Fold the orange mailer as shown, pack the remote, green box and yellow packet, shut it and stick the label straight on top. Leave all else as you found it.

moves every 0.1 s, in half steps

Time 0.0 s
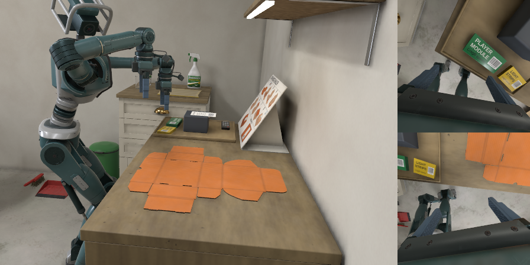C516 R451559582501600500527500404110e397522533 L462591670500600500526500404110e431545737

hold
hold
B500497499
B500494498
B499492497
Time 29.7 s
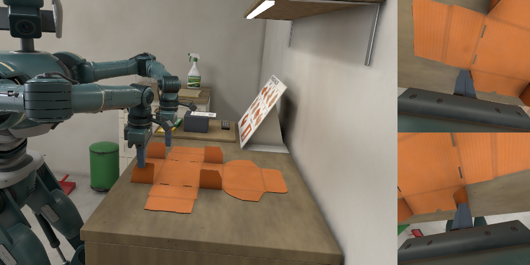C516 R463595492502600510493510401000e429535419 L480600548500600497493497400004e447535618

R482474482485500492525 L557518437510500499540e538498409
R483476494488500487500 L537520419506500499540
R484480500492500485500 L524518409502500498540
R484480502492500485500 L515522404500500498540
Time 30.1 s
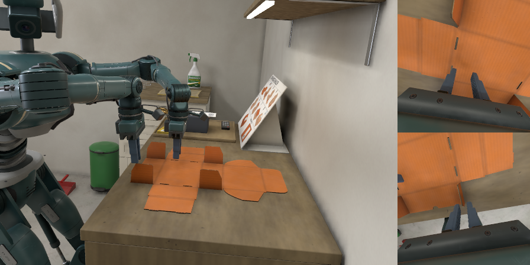C516 R460590490512599502494503400021e428530419 L487604531500600501493501400040e454536599

R484482502492502485500 L512520408500500498540
L505512443500500500540
R496496500500500496500 L502504480500500500540
L502500500500500498540
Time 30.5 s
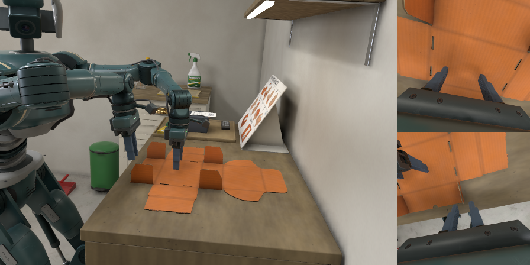C516 R458588491518598499493500400025e427528419 L489606521500600502493502400076e456539587

R500500502 L500500500500500498535
hold
hold
R500500500
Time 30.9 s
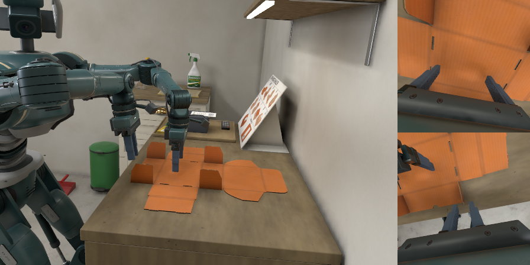C516 R458588491518598499493500400025e427528419 L489606521501600501493502400106e456539587

R500502500 L500502500
R504536502e507508505 L500516500
R510576503 L500534502500502500500
R510576503498502500500 L500540502
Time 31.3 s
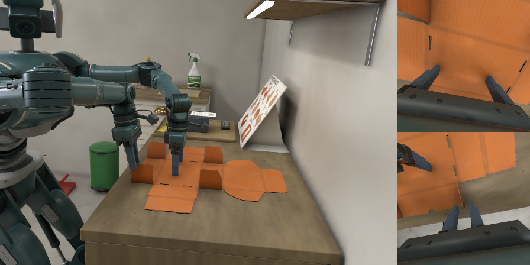C516 R460598491518598499493500400025e429530420 L489610521501600501492501400106e456540587

R506548501 L500530502
R504520500500500500500 L500526504
L500526502502500502500
hold
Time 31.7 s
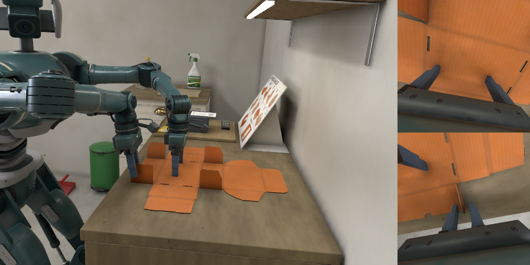C516 R460602491518598498492500400025e431534421 L489610521501600500492500400105e456541587

R502500500500500500492
hold
R504500500500500500492
R504500500500500500492
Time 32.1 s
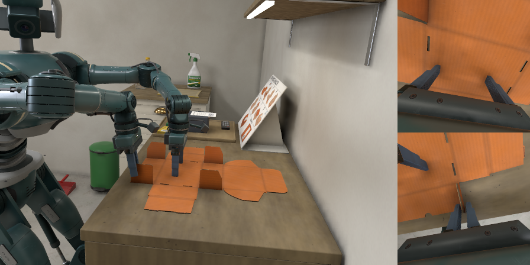C516 R460602491518598498492500400009e430534421 L489610521501600500492500400105e456542587

R504502500500500502494
R502502500500500502497
R502502500500500500497
hold
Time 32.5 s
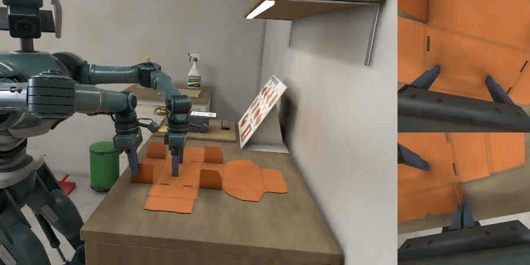C516 R460602492518598499492500400002e431534421 L489610521501600500492500400105e456542587

hold
hold
R515488494
R529474493
R547464493
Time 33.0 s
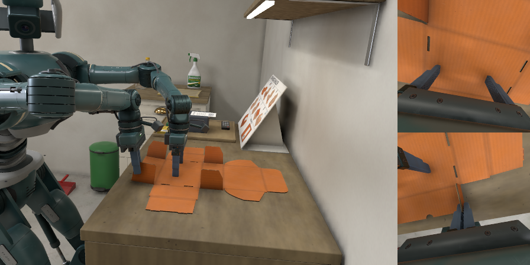C516 R463600491516599499493500400003e430533421 L489610521501600500493500400106e456541587

R560464493
R570472494 L496526504
R578482495
R582502495
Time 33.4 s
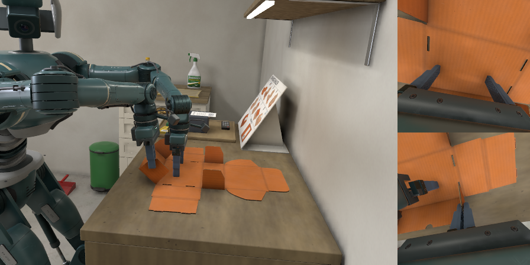C516 R474595490515599500494500400003e432532423 L489610521502600500494500400106e456541587

R578520493
R568534494
R554542494
R534538496e510508513
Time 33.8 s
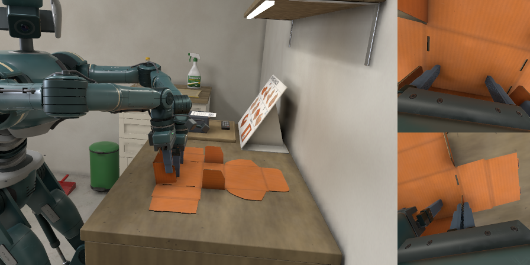C516 R486598489517599499493500400003e435534427 L489610521502600500494500400106e456541587

Re505506506
hold
hold
R502502500
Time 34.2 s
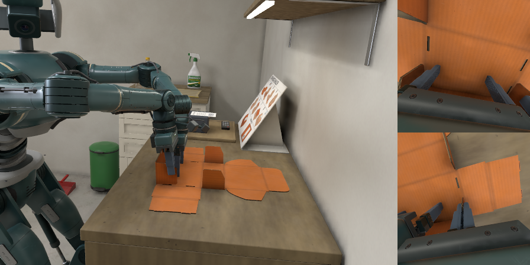C516 R487599489518598499492500400002e436534428 L489610521502600500494500400106e456541587

hold
hold
R502502500500500502500
R502502500500500502523
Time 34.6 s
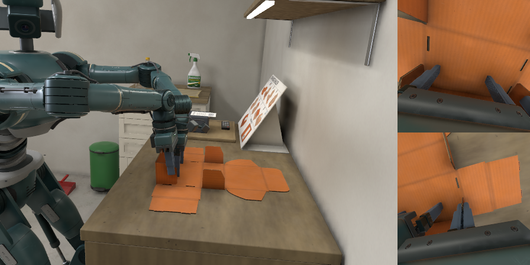C516 R487598489518598499492500400002e436534428 L489610521502600500494500400106e456541587

hold
hold
hold
hold
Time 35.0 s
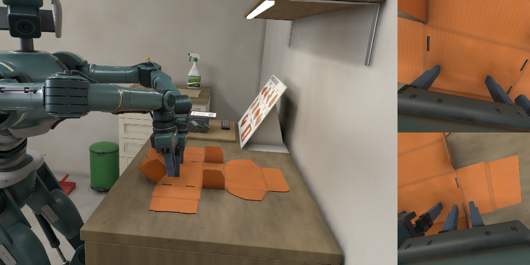C516 R487599489517598499492500400025e436534428 L489610521501600500494500400106e456541587

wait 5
R504504502
hold
R504502500
hold
hold
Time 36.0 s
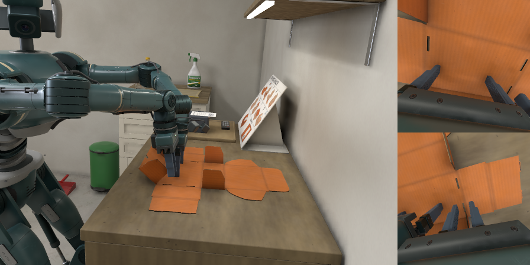C516 R487599489517598499492500400025e436535428 L489610521501600500494500400106e456541587

R512470499500500498500
R526440499
R556436498
R582458495
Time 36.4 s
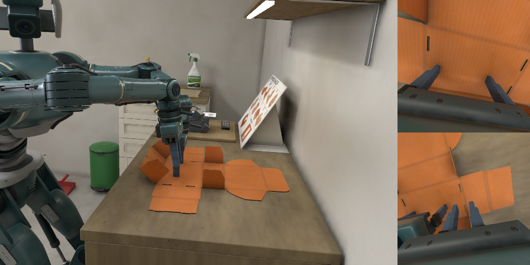C516 R493589489518598499493500400025e436531431 L489610521502600500494500400106e456541587

R600476492
R604492494498498500500
R602510494498496500500
R594534495500496498500
